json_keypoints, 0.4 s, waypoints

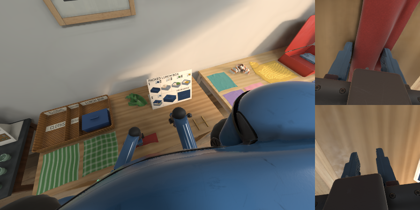R 335 -247 912, 15 -8 -99, 99 1 15, 32. L 330 43 775, -1 0 -100, -100 -3 1, 53. Base. Camera 94 -24 1661, 49 -18 -85, -35 -94 0
{"right": {"points": [316.9, -237.3, 1030.6, 309.0, -247.5, 908.5, 360.1, -246.8, 916.1]}, "left": {"points": [330.5, 42.9, 895.4, 293.2, 42.2, 775.6, 366.4, 44.5, 775.2]}, "base": [0.0, 0.0, 0.000]}

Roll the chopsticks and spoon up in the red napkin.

{"left": {"points": [330.6, 42.9, 896.1, 295.2, 42.2, 776.3, 364.5, 44.4, 775.9]}, "base": [0.0, -0.1, 0.000]}
